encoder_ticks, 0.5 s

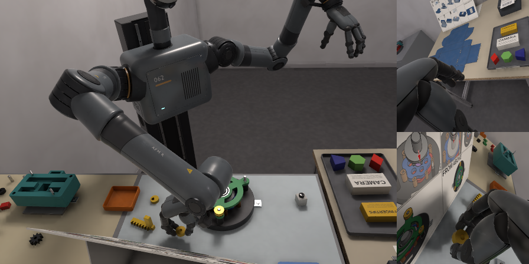R joints 109 51 -128 82 -61 92 -12, 506 -233 35, 1 1 -100, -71 -70 -1, 20, tips 18 28 123, 25 65 124, 6 64 124, -14 43 57. L joints -1 64 56 123 80 -113 11, 371 503 281, 0 0 -100, -100 0 0, 96, tips 17 13 122, 29 -106 123, 6 -107 125, -18 -107 121. Torso joints 587. Base. Camera 941 -355 663, -73 36 -58, 52 85 -12
3289,2623,591,2977,1355,3097,1916,20,18,28,123,25,65,124,6,64,124,-14,43,57,2037,2775,2687,3448,2963,760,2177,96,17,13,122,29,-106,123,6,-107,125,-18,-107,121,587,0,0,2048

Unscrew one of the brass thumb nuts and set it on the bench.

3240,2622,626,2965,1323,3092,1931,5,18,32,122,25,62,124,6,62,123,-14,42,59,2036,2774,2685,3449,2961,761,2177,96,17,13,122,29,-106,123,6,-107,125,-18,-107,121,588,0,0,2048
